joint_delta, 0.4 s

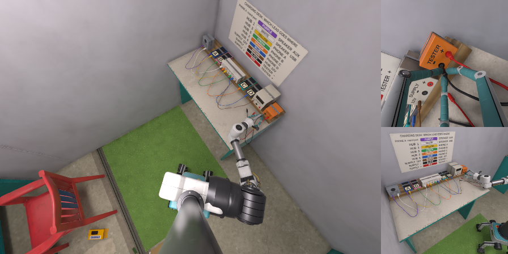R joints 11 21 -30 79 -52 -65 -87, 658 -404 59, 70 -65 -30, -22 20 -95, 6, tips 0 -10 199, 8 5 199, -8 4 199. Torso joints 488. Base. Camera 28 -2 1142, 35 10 -93, 24 -97 -1

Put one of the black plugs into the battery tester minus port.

R505500500487493502511507t500515494i478487490m522488490 B500500500
